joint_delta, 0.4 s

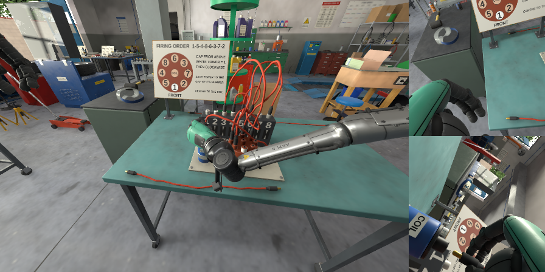R joints 125 26 -126 116 -6 -62 41, 617 -2 971, 96 -25 -11, 26 96 6, 9, tips 15 34 124, 25 58 125, 6 58 124, -10 43 55, -22 42 51. L joints 109 75 -47 101 94 -104 44, 459 349 1162, -6 -30 -95, -98 -18 12, 24, tips 15 -27 124, 23 -66 125, 7 -66 125, -10 -40 66, -22 -39 60. Torso joints 170. Base. Head 0 22. Camera 192 0 1229, 82 0 -57, 0 -100 0

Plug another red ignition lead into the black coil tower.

R500500500500501501499491t502522491i496488495m499491496r500500500l501499501 L500500500500500500500499t500500500i500500500m500500500r500500499l501500500 B500500500 E501500
